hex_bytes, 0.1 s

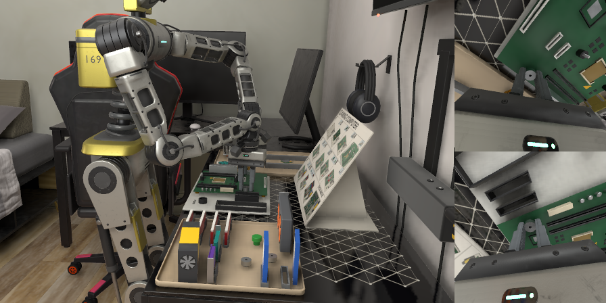R 70 431 1249, 0 100 0, -97 0 25, 21. L 86 430 1425, 0 100 0, -91 1 -41, 20. Base. Camera 1228, 1 25 97, 100 -2 0

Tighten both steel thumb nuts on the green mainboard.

800800800800800800AC7800800800800801823AE1800800800
